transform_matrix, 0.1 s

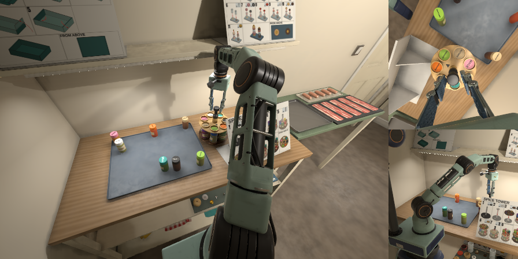R 613 -254 1100, -1 0 -100, 69 72 -1, 43. Base. Head -20 43. Camera -2 106 1577, 69 -25 -68, -35 -94 0
matrix: -0.723 0.691 -0.009 0.613 0.691 0.723 0.001 -0.254 0.007 -0.006 -1.000 1.100; gripper: 0.043
base: 0.000 0.000 0.000
head: -0.353 0.745

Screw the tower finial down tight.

matrix: -0.660 0.751 -0.009 0.613 0.751 0.660 0.001 -0.254 0.007 -0.006 -1.000 1.100; gripper: 0.025
head: -0.352 0.745
